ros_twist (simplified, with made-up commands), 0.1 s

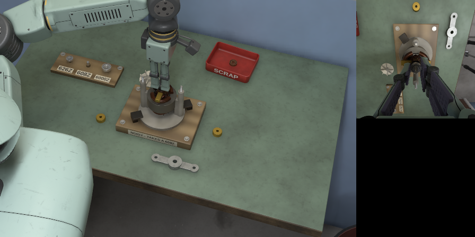R 630 -255 155, 0 0 -100, -98 21 0, 20. Base. Camera -308 -344 1166, 63 3 -78, 8 -100 3

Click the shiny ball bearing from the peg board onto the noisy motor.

twist: {linear: {x: 0.000, y: 0.000, z: -0.021}, angular: {x: 0.00, y: 0.00, z: 0.00}}
gripper: {position: 0.000}
cmd_vel: {linear: {x: 0.000, y: 0.000}, angular: {z: 0.00}}
